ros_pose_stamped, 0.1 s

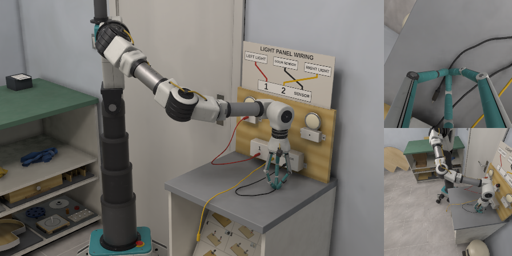R 622 -439 13, 0 -1 -100, -71 70 -1, 0, tips 0 -4 201, 4 4 201, -4 4 201. Base. Camera 101 -2185 927, 10 93 -35, 99 -11 0
pose: {position: {x: 0.6224, y: -0.4388, z: 0.0130}, orientation: {x: 0.388, y: -0.922, z: 0.004, w: 0.001}}
gripper: {position: 0.0000}
thumb: {thumb_x: 0.0000, thumb_y: -0.0043, thumb_z: 0.2009}
index: {index_x: 0.0041, index_y: 0.0040, index_z: 0.2006}
middle: {middle_x: -0.0045, middle_y: 0.0041, middle_z: 0.2006}
base: {forward: 0.0000, left: 0.0000, turn_left: 0.000}

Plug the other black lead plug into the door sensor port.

pose: {position: {x: 0.6222, y: -0.4437, z: 0.0093}, orientation: {x: 0.376, y: -0.927, z: 0.003, w: 0.001}}
gripper: {position: 0.0156}
thumb: {thumb_x: 0.0000, thumb_y: 0.0124, thumb_z: 0.1950}
index: {index_x: -0.0131, index_y: -0.0081, index_z: 0.1928}
middle: {middle_x: 0.0132, middle_y: -0.0070, middle_z: 0.1927}
base: {forward: 0.0001, left: 0.0001, turn_left: 0.000}
